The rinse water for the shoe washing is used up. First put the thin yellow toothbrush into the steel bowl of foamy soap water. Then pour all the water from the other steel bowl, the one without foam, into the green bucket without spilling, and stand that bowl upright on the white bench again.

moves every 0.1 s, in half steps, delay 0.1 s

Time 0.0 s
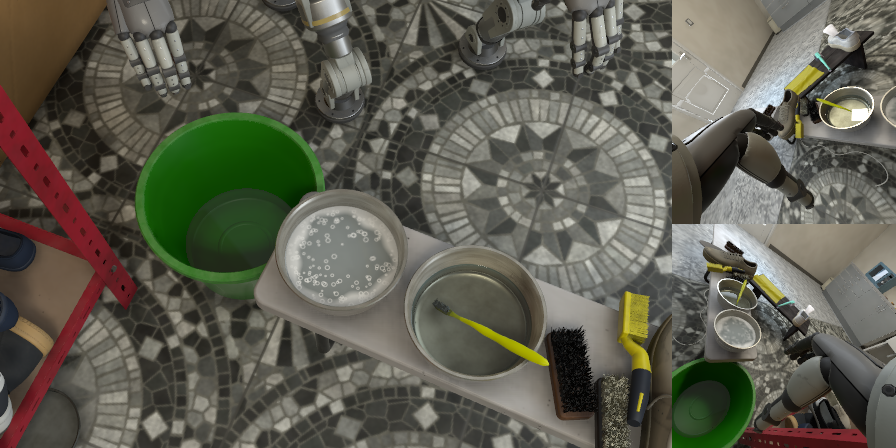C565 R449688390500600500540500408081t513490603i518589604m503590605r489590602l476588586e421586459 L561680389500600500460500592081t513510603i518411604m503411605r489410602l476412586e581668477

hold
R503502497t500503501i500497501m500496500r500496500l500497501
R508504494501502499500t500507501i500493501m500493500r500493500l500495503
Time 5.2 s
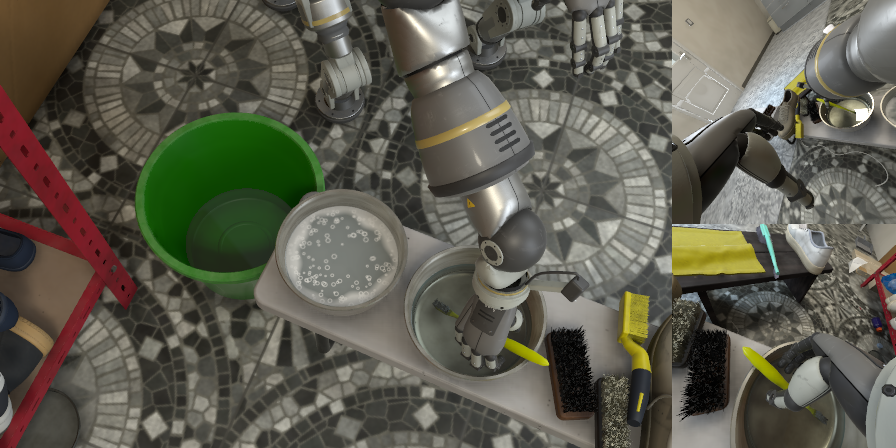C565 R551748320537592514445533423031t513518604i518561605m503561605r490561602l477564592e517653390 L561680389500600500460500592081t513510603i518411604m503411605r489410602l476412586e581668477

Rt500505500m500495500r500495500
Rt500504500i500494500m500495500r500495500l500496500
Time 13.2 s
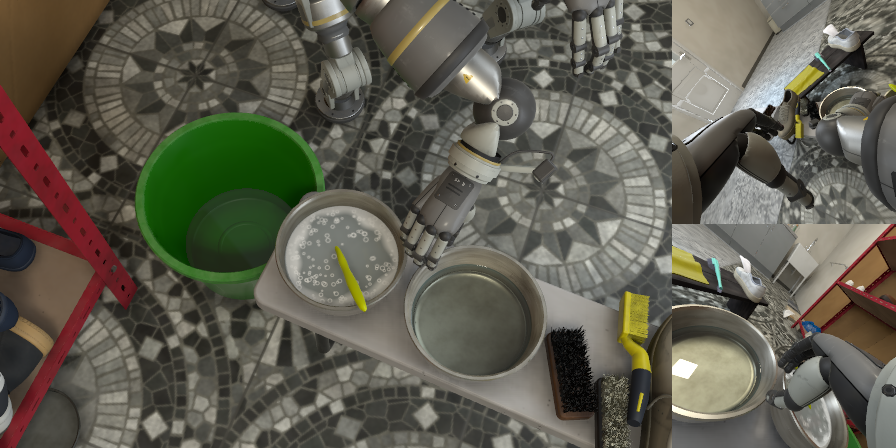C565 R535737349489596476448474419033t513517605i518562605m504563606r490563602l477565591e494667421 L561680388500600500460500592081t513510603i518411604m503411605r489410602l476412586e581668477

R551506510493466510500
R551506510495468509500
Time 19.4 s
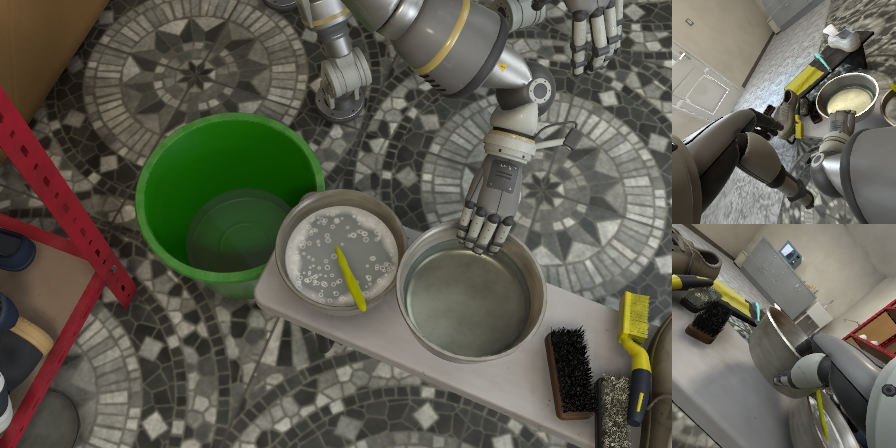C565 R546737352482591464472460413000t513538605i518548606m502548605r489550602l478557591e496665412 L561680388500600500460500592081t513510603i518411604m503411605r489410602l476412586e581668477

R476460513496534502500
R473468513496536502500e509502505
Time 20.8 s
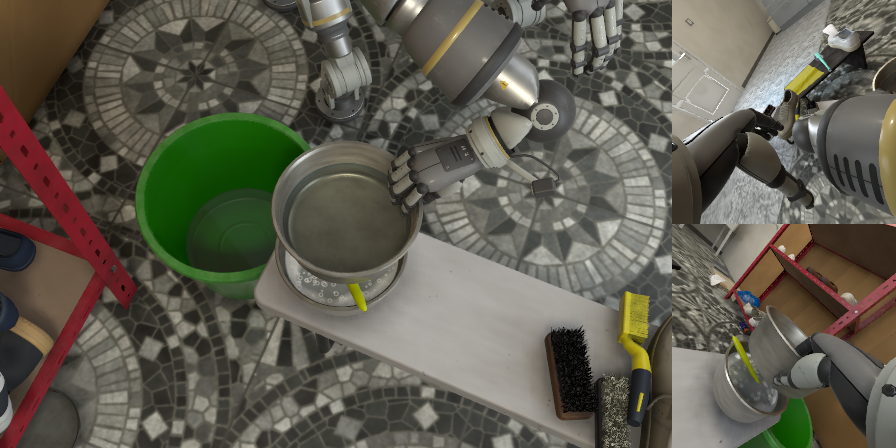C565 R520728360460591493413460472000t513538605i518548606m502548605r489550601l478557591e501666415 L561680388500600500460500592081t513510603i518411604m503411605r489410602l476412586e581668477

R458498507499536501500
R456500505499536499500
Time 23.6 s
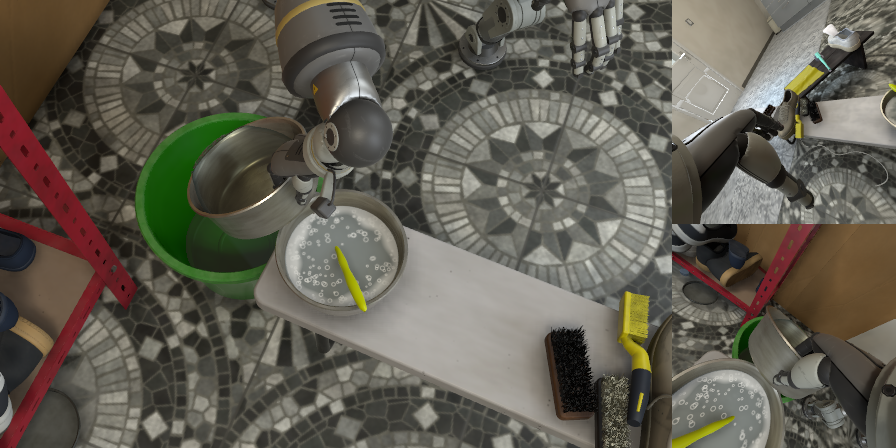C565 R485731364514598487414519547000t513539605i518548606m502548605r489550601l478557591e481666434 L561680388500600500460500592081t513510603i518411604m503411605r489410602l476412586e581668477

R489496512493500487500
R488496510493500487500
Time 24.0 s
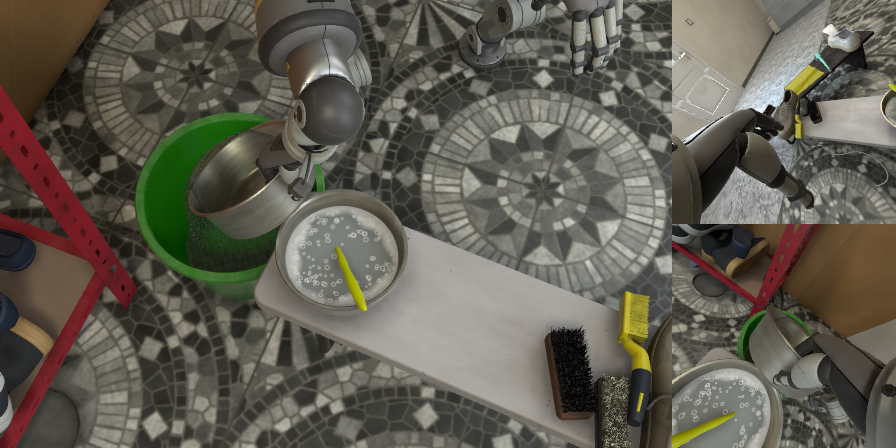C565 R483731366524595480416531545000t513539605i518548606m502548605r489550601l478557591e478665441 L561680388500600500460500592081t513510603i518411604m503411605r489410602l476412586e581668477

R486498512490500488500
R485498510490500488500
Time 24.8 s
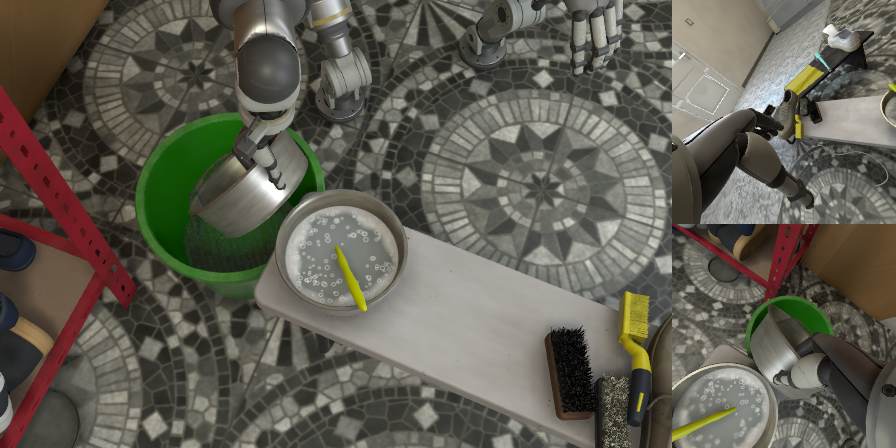C565 R477731371547580463428559537000t514539605i518549606m502548605r490550602l478555592e470660455 L561680388500600500460500592081t513510603i518411604m503411605r489410602l476412586e581668477

R475496518485500481500
R475496520482500478500
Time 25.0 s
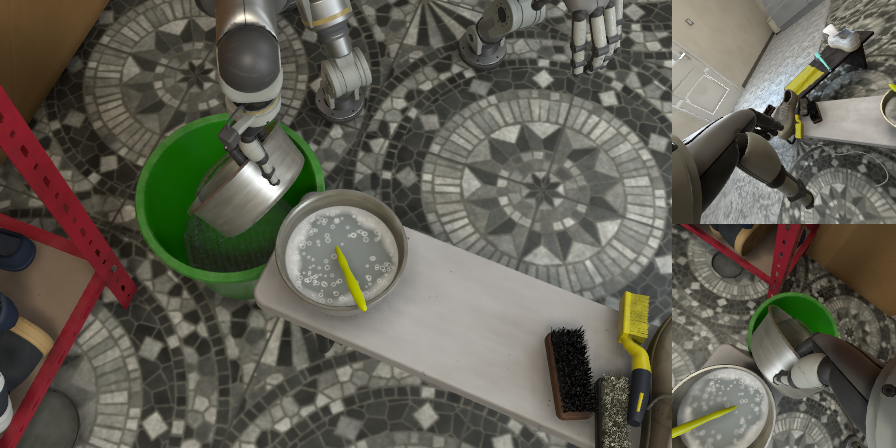C565 R475730372552576460432565534000t514539605i518549606m502548605r490549602l477555592e467658459 L561680388500600500460500592081t513510603i518411604m503411605r489410602l476412586e581668477

R472496520482500478500l500498500
R471496522482500475500
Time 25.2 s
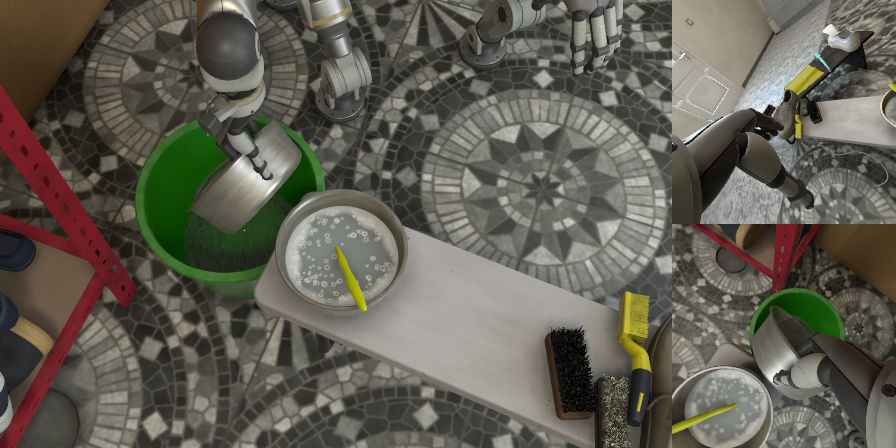C565 R472730375559566454439574528000t514539605i517549606m502548605r489549601l477554592e466655463 L561680389500600500460500592081t513510603i518411604m503411605r489410602l476412586e581668477

R469496523481498474500
R468496525481500474500l500498500
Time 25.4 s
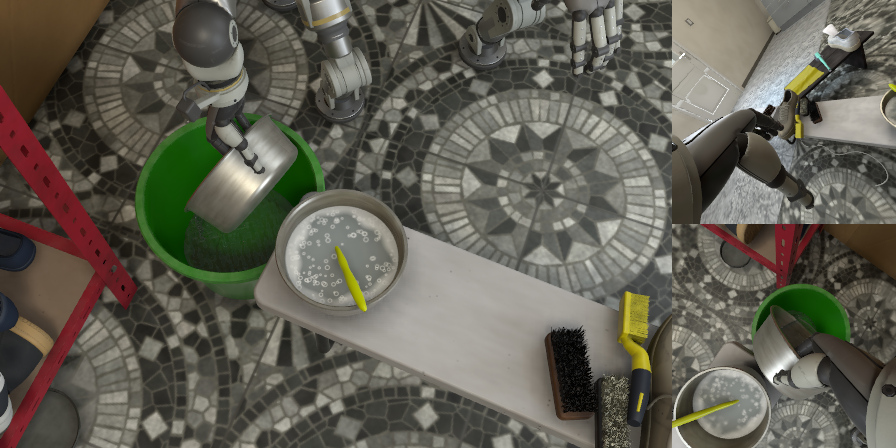C565 R469729377566556450447582522000t514540605i517549606m502548605r489548601l477553592e463653466 L561680389500600500460500592081t513510603i518411604m503411605r489410602l476412586e581668477

R467496523480500472500
R467496523478500471500
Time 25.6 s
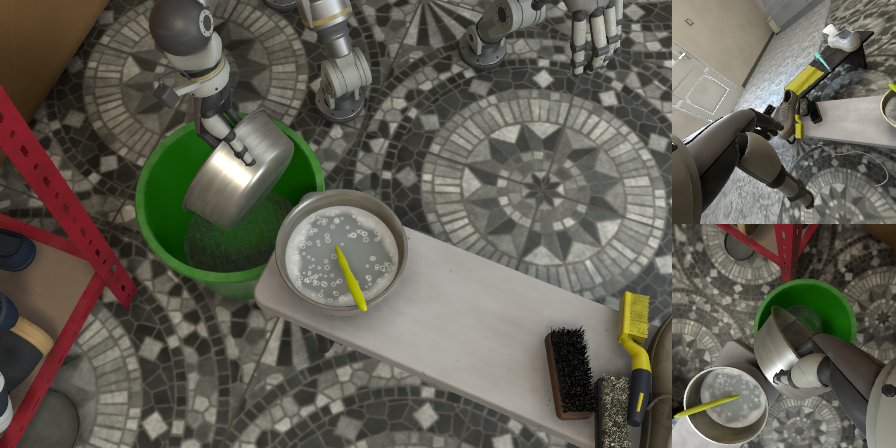C565 R467728379570548447454587518000t514540605i517549606m502548605r489548601l477553592e461650468 L561680389500600500460500592081t513510603i518411604m503411605r489410602l476412586e581668477

R465496525478500471500i499473486r501497499l500498500
R467496526478500471500
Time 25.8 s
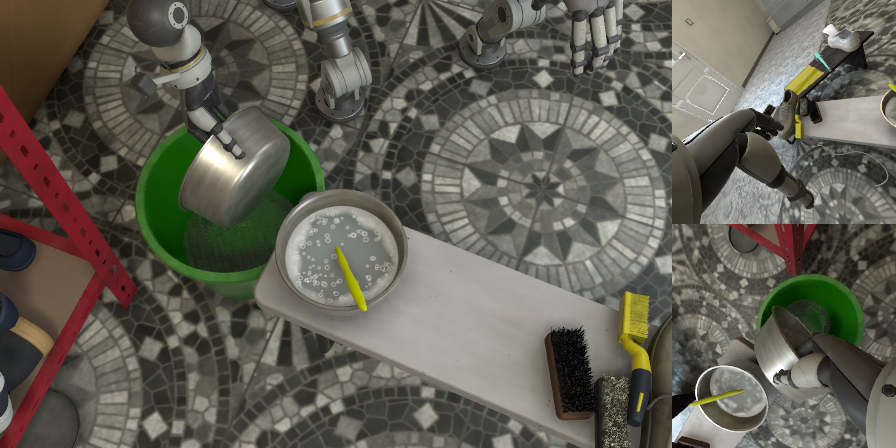C565 R463728381574536443464593510000t514540605i517549606m502548605r489548601l477552592e460649469 L561680389500600500460500592081t513510603i518411604m503411605r489410602l476412586e581668477

R467494526478500471500
R471494522480500472500t505540471i499472485m502488494l500498500
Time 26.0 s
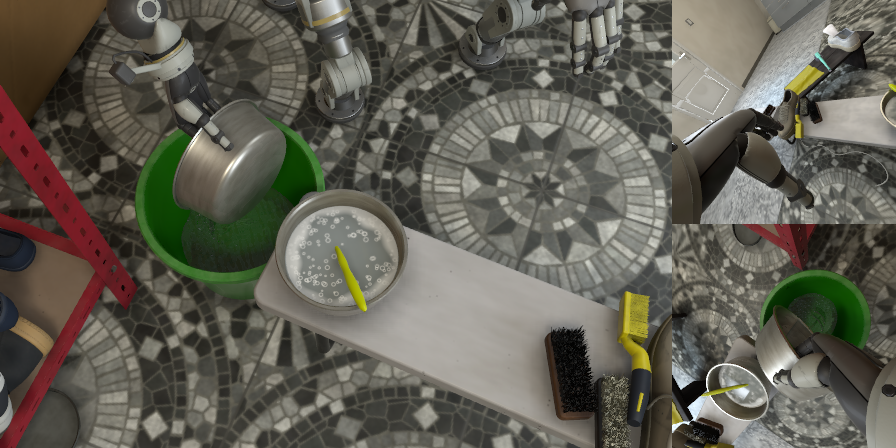C565 R459727385578519440476597501000t514540604i517550606m502548605r490548601l477551592e461650469 L561680389500600500460500592081t513510603i518411604m503411605r489410602l476412586e581668477

R475496518481500476500
R482496513487500482500
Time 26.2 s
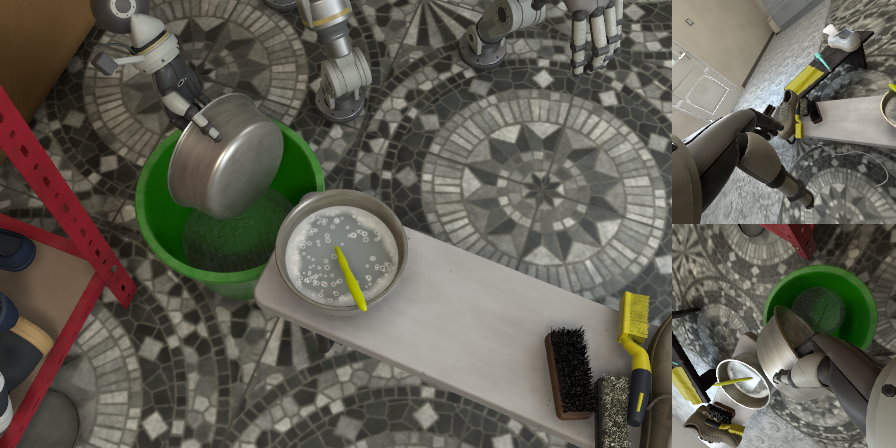C565 R456726387579508439485599494000t514540604i517550606m502548605r490547601l477550592e461651467 L561680389500600500460500592081t513510603i518411604m503411605r489410602l476412586e581668477

R489496509490500488500l500498499
hold
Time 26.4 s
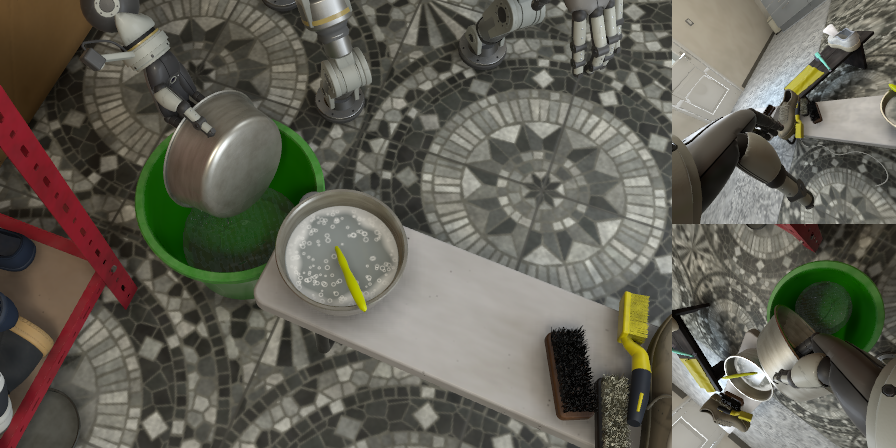C565 R454725388579502439490599490000t514540604i517550606m502548605r490547601l477550592e462652466 L561680389500600500460500592081t513510603i518411604m503411605r489410602l476412586e581668477

hold
hold
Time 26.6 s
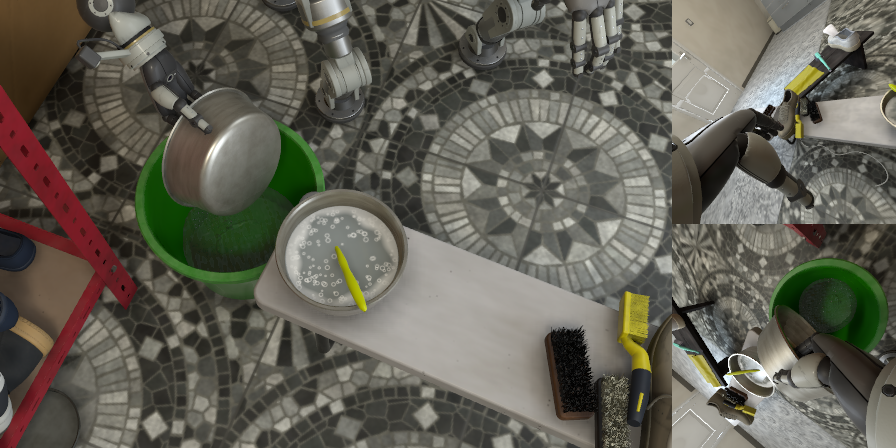C565 R454725388579501439491599489000t514540604i517550606m502547605r490547601l477549591e462652465 L561680388500600500460500592081t513510603i518411604m503411605r489410602l476412586e581668477

R500500500500500497500
hold
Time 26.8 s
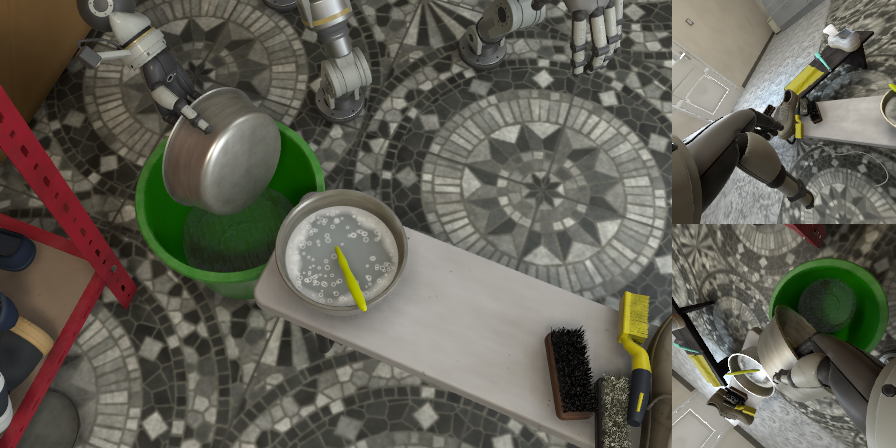C565 R454725388579500439491599489000t514540604i517550606m502547605r490547601l477549591e462652465 L561680389500600500460500592081t513510603i518411604m503411605r489410602l476412586e581668477

hold
hold
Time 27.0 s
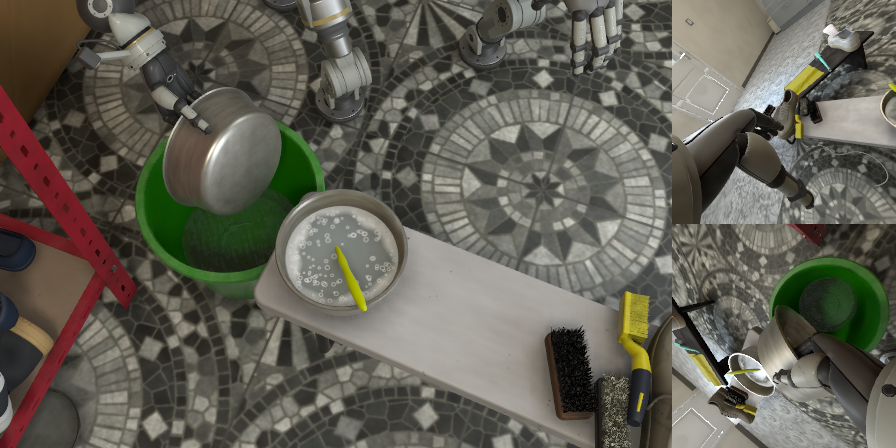C565 R454725388579500439492599489000t514540604i517550606m502547605r490547601l477549591e462652465 L561680388500600500460500592081t513510603i518411604m503411605r489410602l476412586e581668477

R501500499501500501500
R506498497503500506500
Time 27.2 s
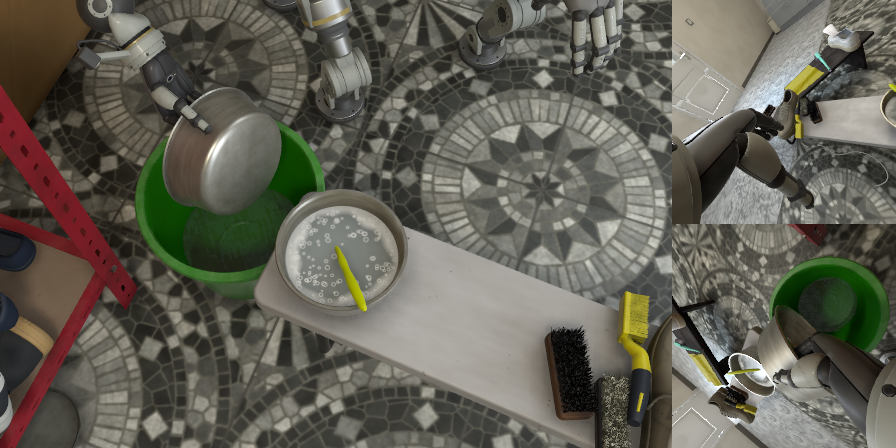C565 R454725388579500439492599489000t514540604i517550606m502547605r490547601l477549591e462652465 L561680389500600500460500592081t513510603i518411604m503411605r489410602l476412586e581668477

R513496493507500510500t504541471i498471484r500499500
R517494488512500514500
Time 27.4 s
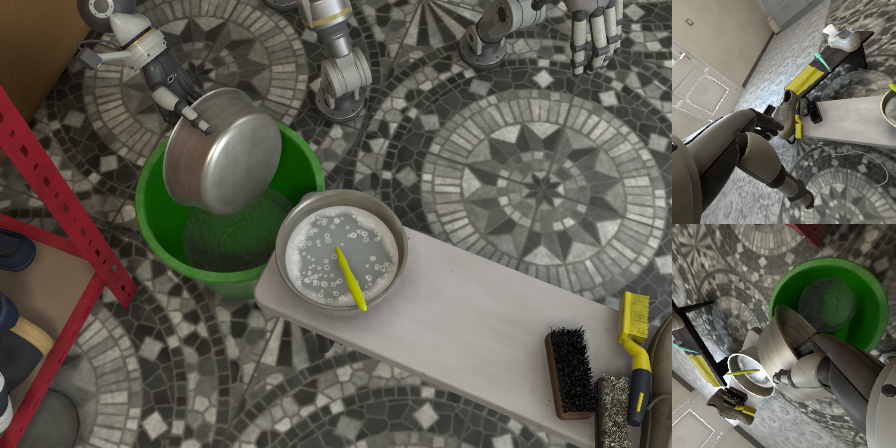C565 R456725387579505439488599492000t514540604i517550606m502547605r490547601l477549591e462652467 L561680389500600500460500592081t513510603i518411604m503411605r489410602l476412586e581668477

R521492484516500521500
R525490480518500525500
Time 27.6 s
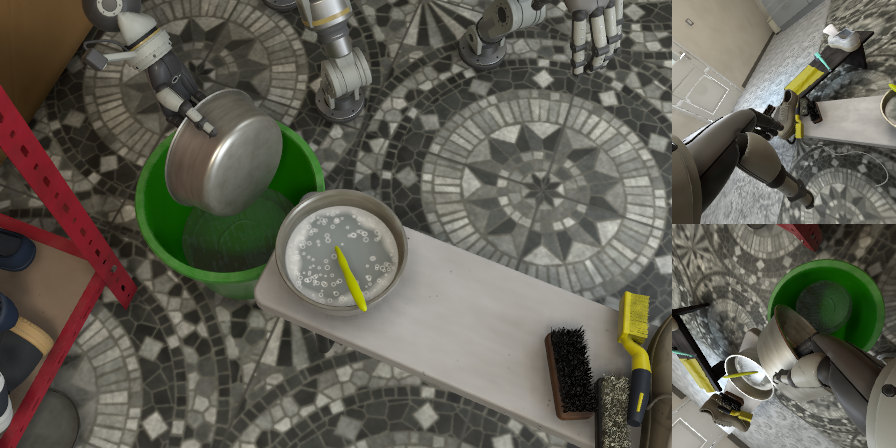C565 R458725385579514440481598498000t515540605i518550606m502547605r490547601l477549591e461650469 L561680388500600500460500592081t513510603i518411604m503411605r489410602l476412586e581668477

R531490477520500528500
R535488475522500529500
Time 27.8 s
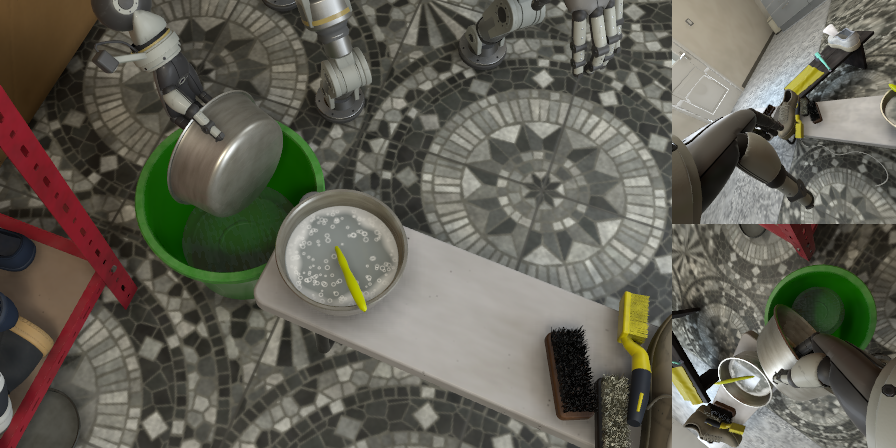C565 R460724383577523441473596503000t515540605i518550606m502547605r490547601l477549591e458647470 L561680389500600500460500592081t513510603i518411604m503411605r489410602l476412586e581668477

R536488474523500531500
R536488474523500531500
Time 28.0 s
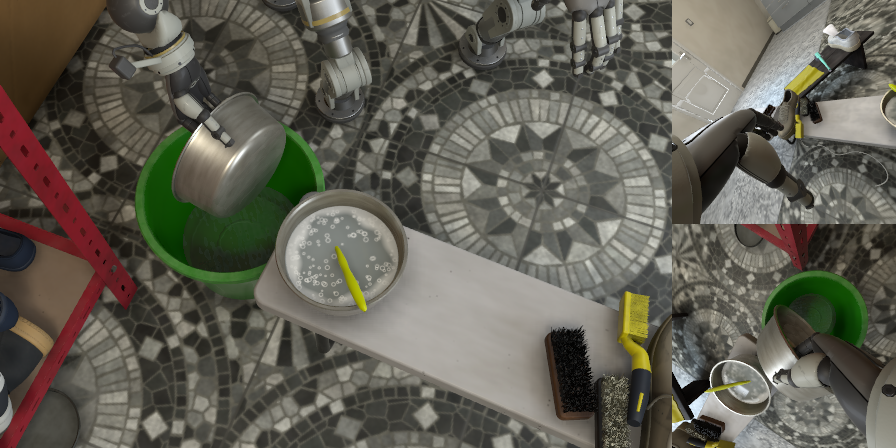C565 R465723380573540445460591513000t515540605i518550606m502547605r490547601l477549591e455646470 L561680389500600500460500592081t513510603i518411604m503411605r489410602l476412586e581668477

R535488472523500531500
R535488475523500531500t503541471l501500500
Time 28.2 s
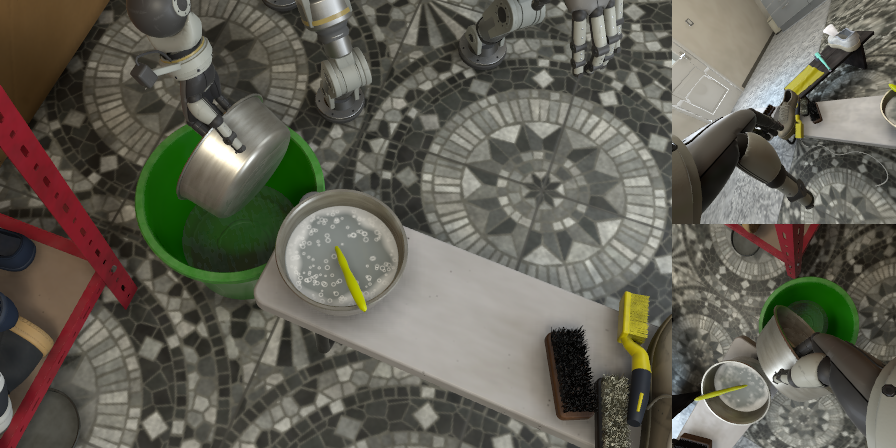C565 R468723378569550448452586518000t515540605i518550606m502547605r490547601l477549591e455647468 L561680389500600500460500592081t513510603i518411604m503411605r489410602l476412586e581668477

R533486474523502531500
R532484475522502532500
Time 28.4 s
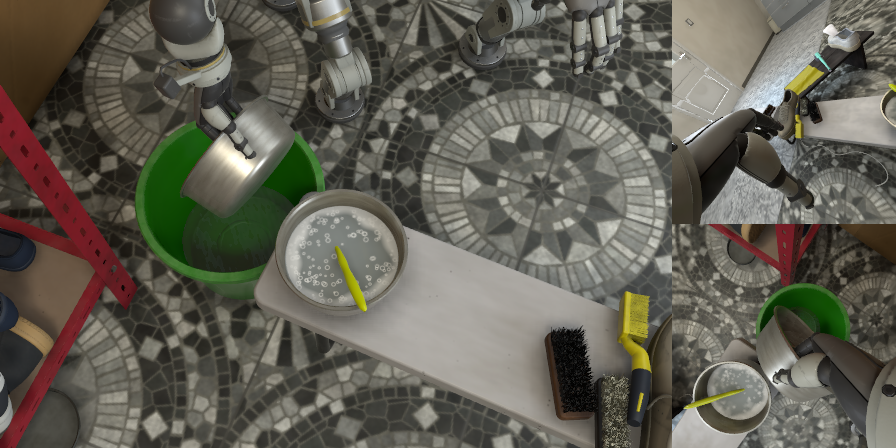C565 R472721375561564454441576527000t515540605i518550606m502547605r490547601l478550591e457650464 L561680389500600500460500592081t513510603i518411604m503411605r489410602l476412586e581668477

R532484475522500532500
R532484475523500531500
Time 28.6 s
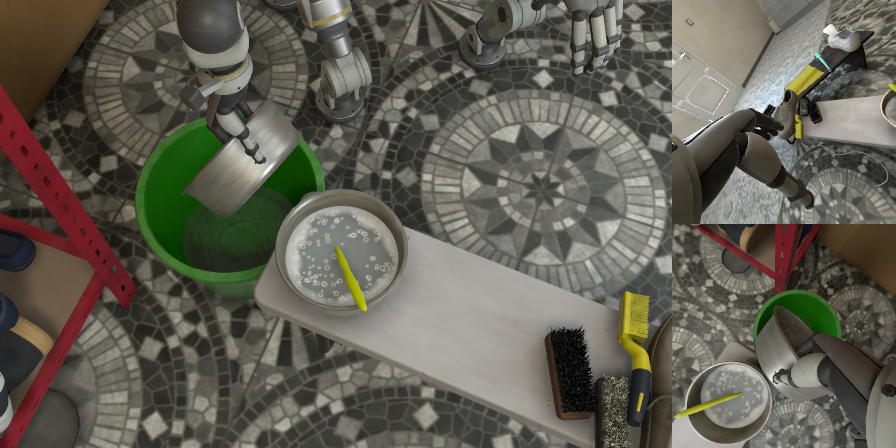C565 R474720373554572458434568532000t515540605i518550606m502548605r490547601l478550591e458653459 L561680389500600500460500592081t513510603i518411604m503411605r489410602l476412586e581668477

R532486475523498531500
R533486477521496531500
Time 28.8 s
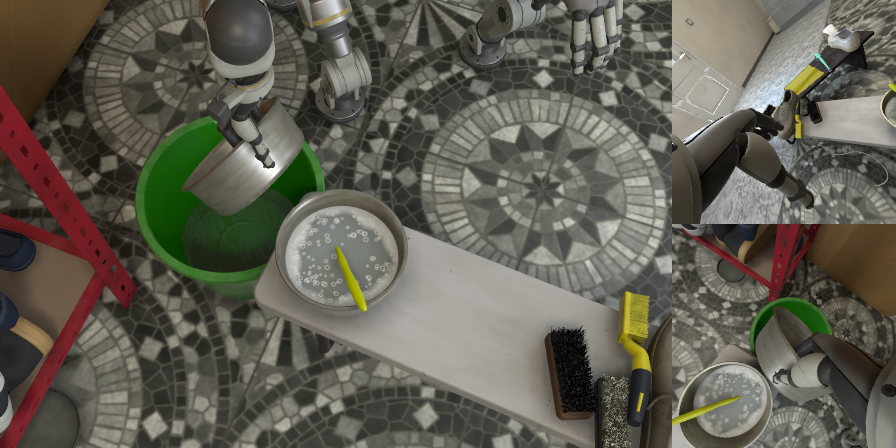C565 R477719371546581464427557537000t515540605i518550606m502547605r490547601l478550591e460656452 L561680388500600500460500592081t513510603i518411604m503411605r489410602l476412586e581668477

R533488479515492528500t502541471l499500500
R534492482512486525500
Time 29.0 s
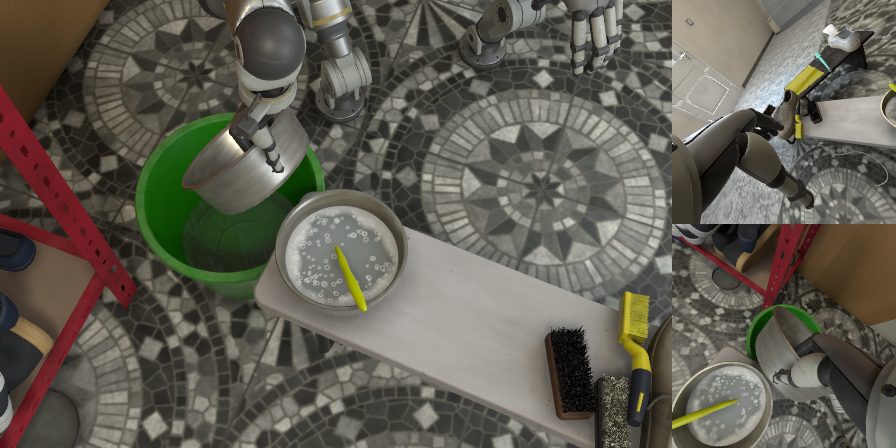C565 R481718368537588471420546539000t515540605i518550606m502547605r490547601l478550591e461658445 L561680388500600500460500592081t513510603i518411604m503411605r489410602l476412586e581668477

R531496485508480524500
R531498488502476521500
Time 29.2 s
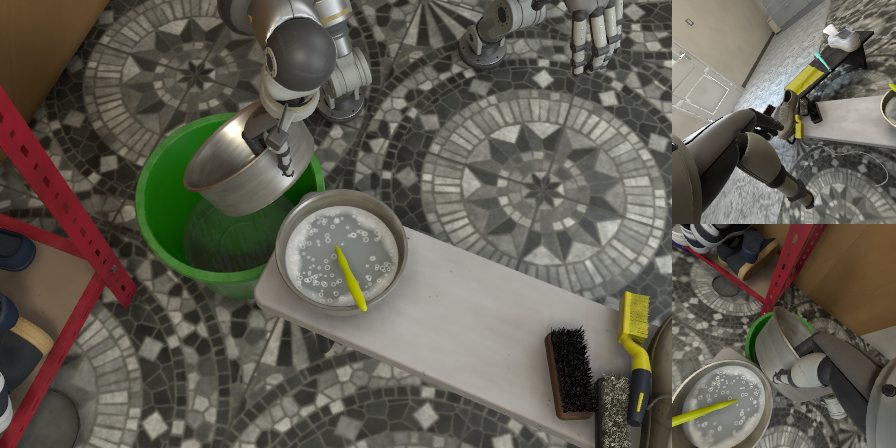C565 R484717367530592476414537536000t514540605i518550606m502548605r490547601l477551591e463659441 L561680389500600500460500592081t513510603i518411604m503411605r489410602l476412586e581668477

R534500491499470518500
R534502491498466517500
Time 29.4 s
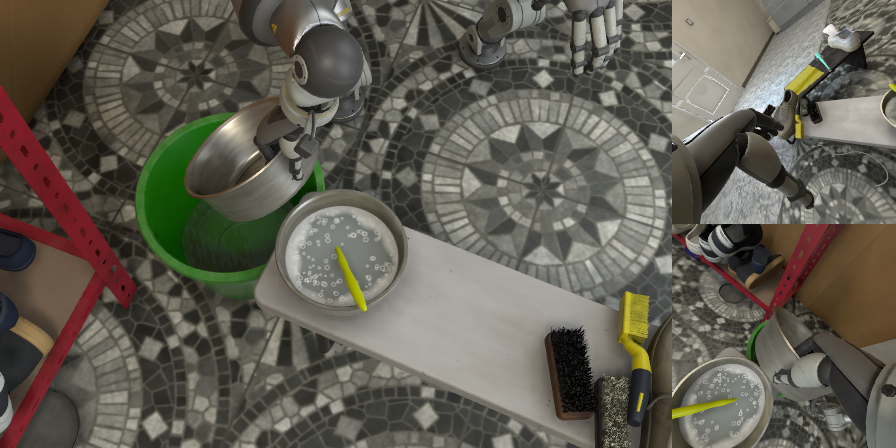C565 R487717366525594479409530527000t514540605i518550606m502548605r490547601l477551591e463659438 L561680389500600500460500592081t513510603i518411604m503411605r489410602l476412586e581668477

R534504491496464516500
R532504492496464516500
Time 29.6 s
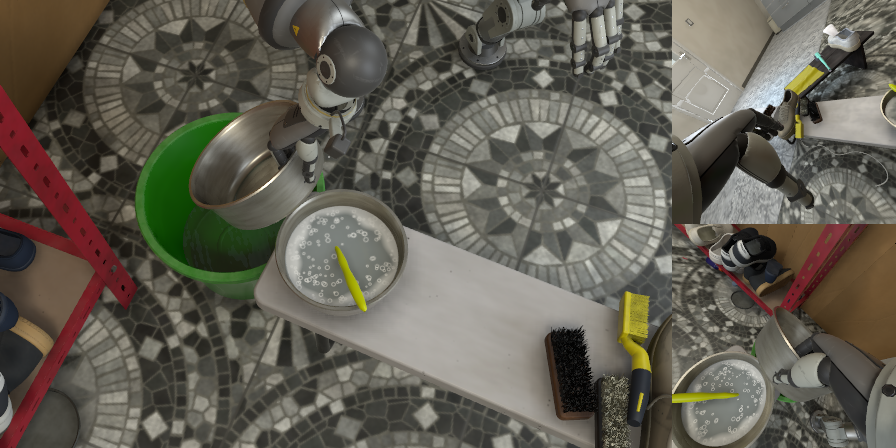C565 R491718365522596481404525514000t514540605i518550606m502548605r490547601l477551591e463659436 L561680388500600500460500592081t513510603i518411604m503411605r489410602l476412586e581668477

R532504492496466516500e497498477
R534504491495466514500e495498476
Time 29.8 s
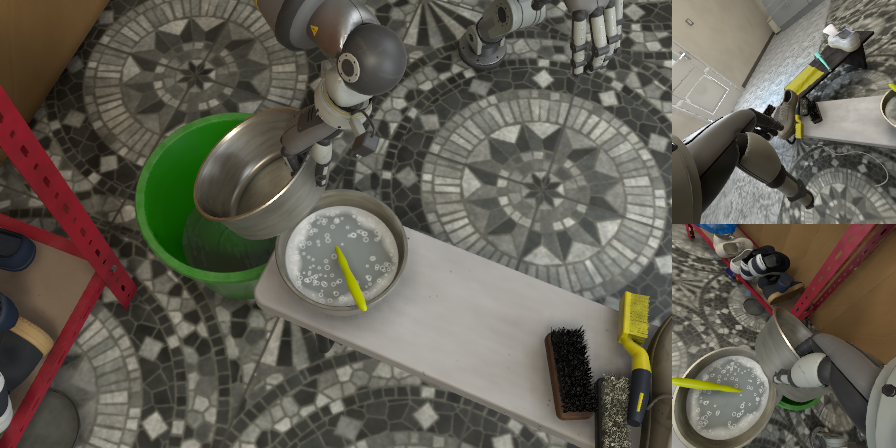C565 R495718364518597482402518498000t514540605i518550606m502548605r490547601l477551591e463659433 L561680389500600500460500592081t513510603i518411604m503411605r489410602l476412586e581668477

R535502492495464514500
R537502491496464516500
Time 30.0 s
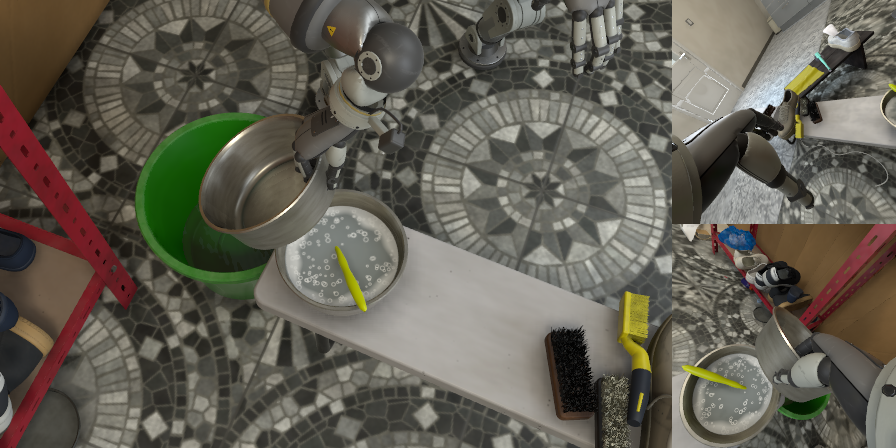C565 R499719363515597483402512484000t514540605i518550606m502548605r490547601l477551591e463659431 L561680389500600500460500592081t513510603i518411604m503411605r489410602l476412586e581668477

R539502491496466516500
R542502490496466516500
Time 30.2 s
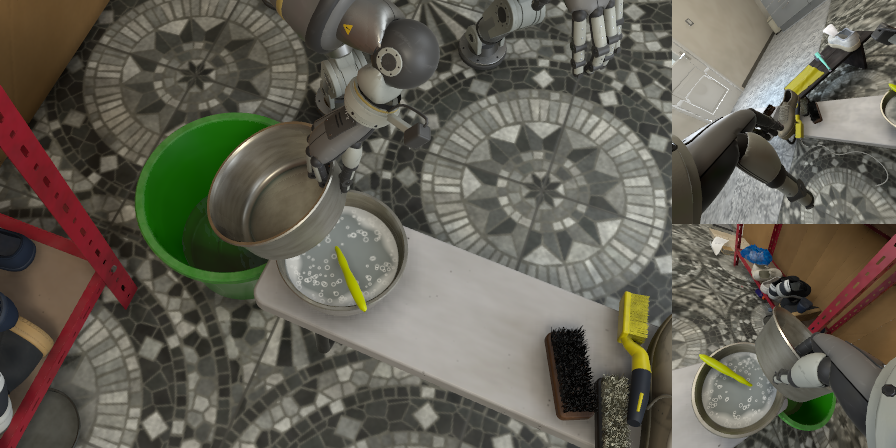C565 R503719361512598483404506472000t514540605i518550606m502548605r490547601l477551591e464660429 L561680388500600500460500592081t513510603i518411604m503411605r489410602l476412586e581668477

R545500490496464516500
R546500489496464516500
